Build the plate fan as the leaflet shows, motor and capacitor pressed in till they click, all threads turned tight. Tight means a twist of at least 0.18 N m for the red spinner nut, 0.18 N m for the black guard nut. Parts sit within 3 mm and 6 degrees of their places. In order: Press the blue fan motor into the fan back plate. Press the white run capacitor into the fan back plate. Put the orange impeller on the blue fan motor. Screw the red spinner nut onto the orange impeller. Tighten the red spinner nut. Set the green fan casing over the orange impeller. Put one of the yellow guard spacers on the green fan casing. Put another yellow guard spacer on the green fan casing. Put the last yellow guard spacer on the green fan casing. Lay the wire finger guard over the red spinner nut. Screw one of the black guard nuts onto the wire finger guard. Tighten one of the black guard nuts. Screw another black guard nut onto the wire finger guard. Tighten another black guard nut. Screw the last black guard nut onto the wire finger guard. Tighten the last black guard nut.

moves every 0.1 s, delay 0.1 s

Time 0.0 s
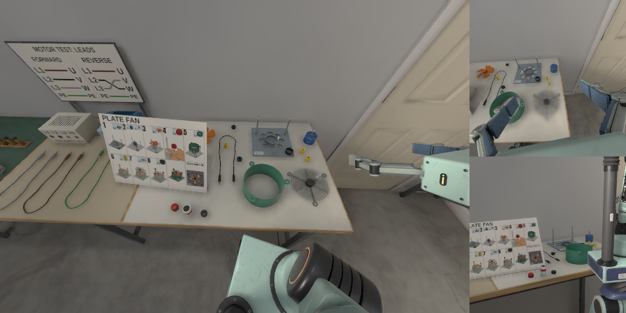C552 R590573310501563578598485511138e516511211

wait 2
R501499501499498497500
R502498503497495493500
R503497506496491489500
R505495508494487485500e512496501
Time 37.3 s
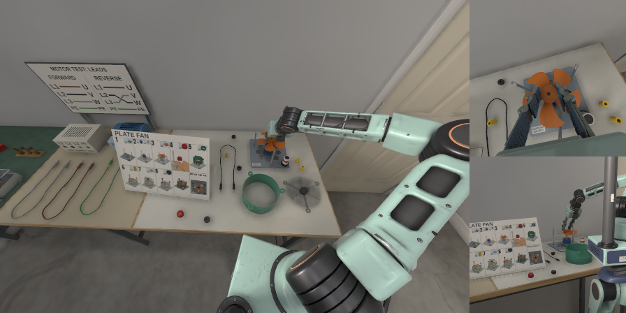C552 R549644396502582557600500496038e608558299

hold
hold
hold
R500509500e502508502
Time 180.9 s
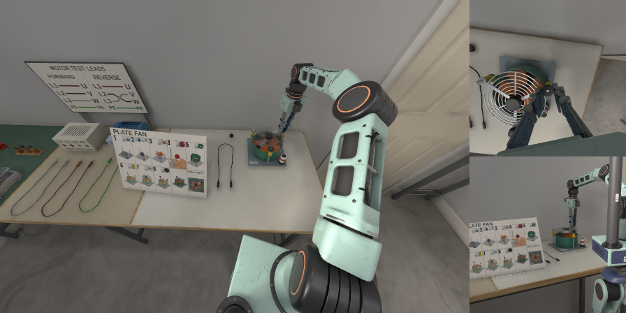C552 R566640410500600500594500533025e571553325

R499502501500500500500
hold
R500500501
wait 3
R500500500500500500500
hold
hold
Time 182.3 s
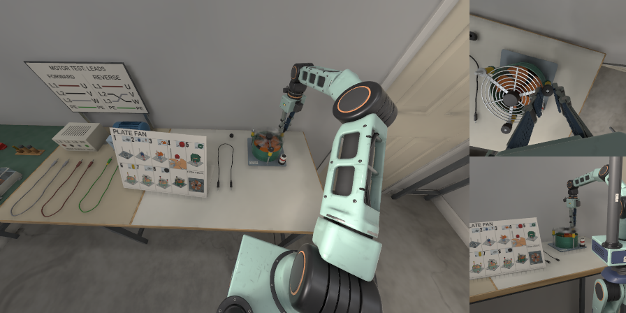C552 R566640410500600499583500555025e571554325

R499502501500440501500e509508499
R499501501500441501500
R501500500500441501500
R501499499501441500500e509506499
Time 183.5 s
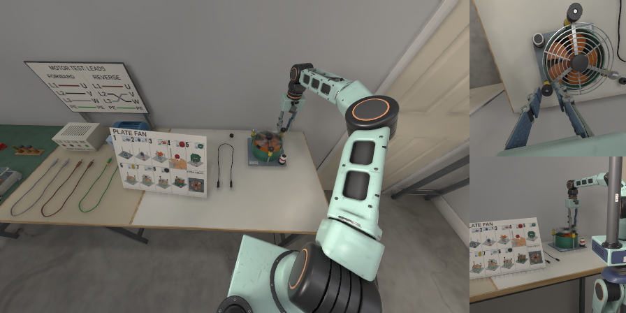C552 R566641410500600500401500487034e580561324

R500500500500441501500
R500500500501441500500e506507500
R500500500501440500500
R500500500500440500500
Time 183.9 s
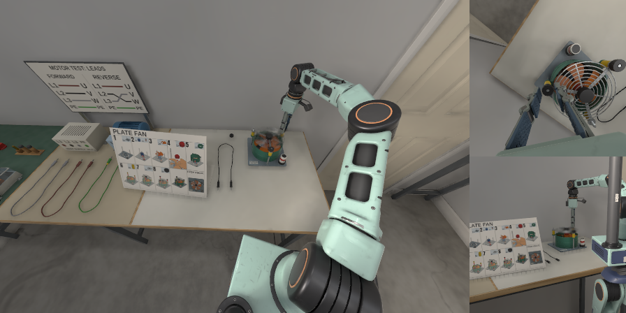C552 R566641410500600501449501414034e582564324

R500500500500441500500e503507501
R499500500500440500500
R501500500500441500500
R500500500501441501500e503506501
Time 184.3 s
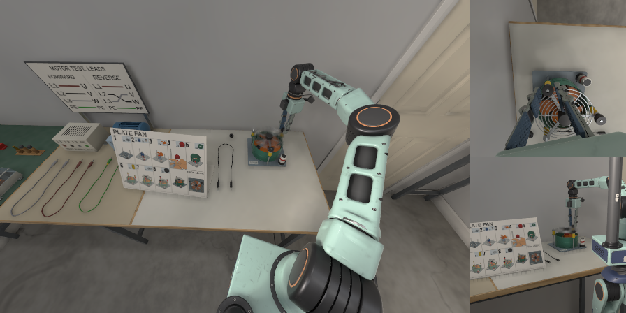C552 R566641410500600500536500407034e584567324

R500500500501449501488
R500500500500491500500
R500500500500535499500e499498500
R500500500500556499500
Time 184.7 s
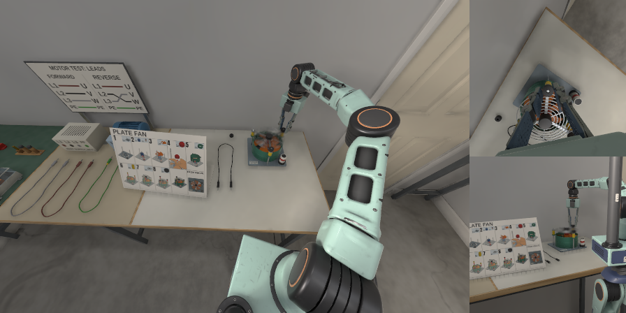C552 R566641410500600500568500427025e584568324

R499500500500560500500
R499500500500559500500e498495501
R499500501500559500496
R499501501500559500500
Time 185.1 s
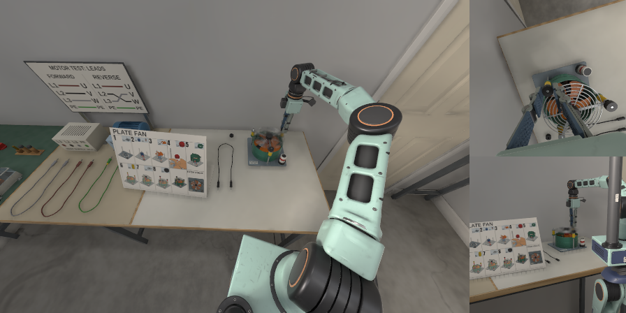C552 R566641410500600501486501401025e584566324

R499501501500560500500e496495501
R499501501500559500500
R499501501500559500500
R499501501500559500500e495495501
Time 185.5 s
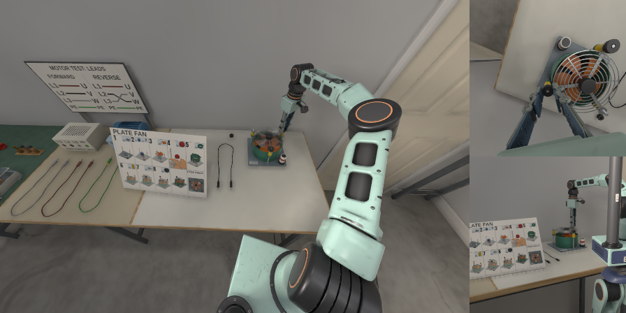C552 R566641410500600501414501449025e582563324

R499501501500559500500
R499501501500559500500
R499501501500560500500e495495502
R499501501499559500500
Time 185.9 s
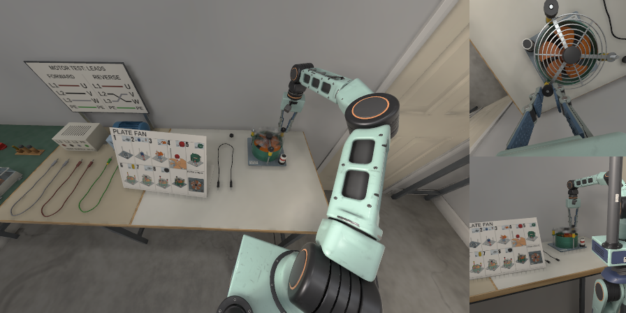C552 R566641410500600500407500537025e580560324

R499501501499559500500
R499501501500560499500e494495501
R499501501500559499500
R500501501500560499500
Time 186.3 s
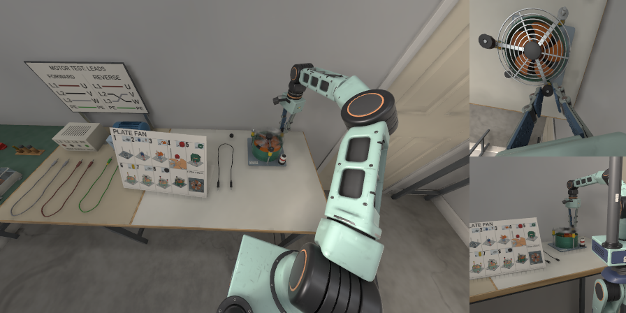C552 R566641410500600500471500596025e577558324

R500501501499556500500
R500501501499543500500
R499501501500528499500e498499501
R499501500500521499500
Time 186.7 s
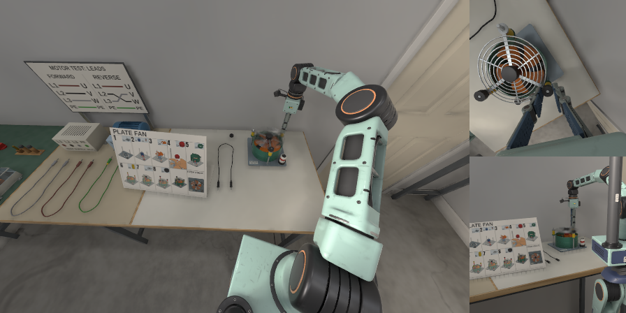C552 R566641410500600499542501591025e574556325

R500501500500520500500
R500501500500519500500
R500501500500522500500
R499502500500536500500
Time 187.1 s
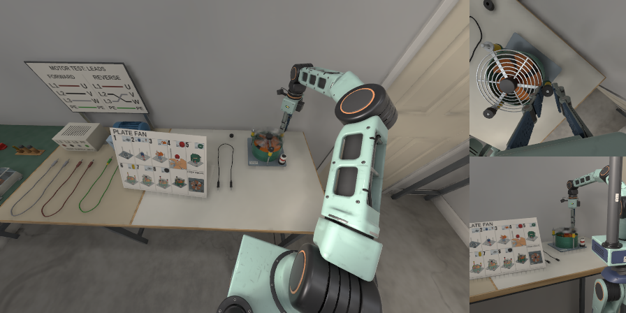C552 R566641410500600500567500574025e573555325

R499502500500547500500e495497502
R499502500499533500500
R499502500499511500500
R499502500500502500500
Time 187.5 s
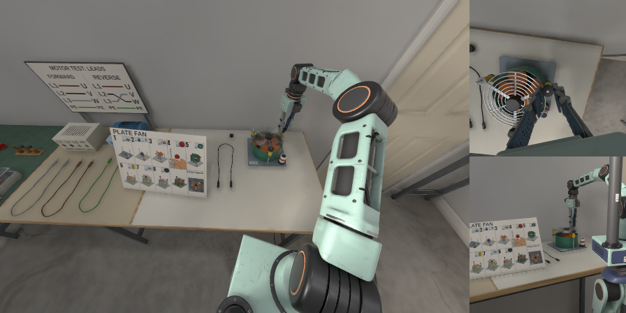C552 R566641410500600500594501533025e571554325

hold
hold
R499501500500476500510
R499501500500452500509
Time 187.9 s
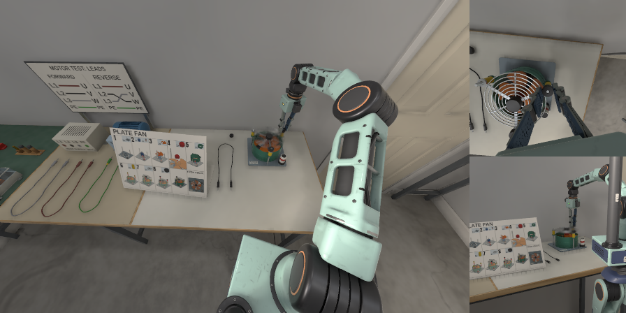C552 R566641410500600500593500536025e571553325

R500501500500444500500e509508500
R501500500500444501500
R501500500500444501500
R500500500500445500500
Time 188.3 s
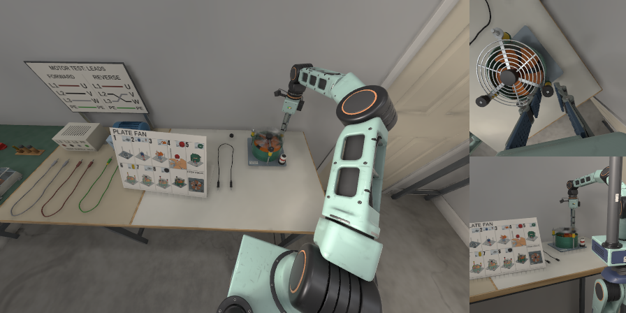C552 R566641410500600499536501593034e574556325

R500500500501444500500
R500500500501444501500e509506499
R500499500500444501500
R501500500500444500500
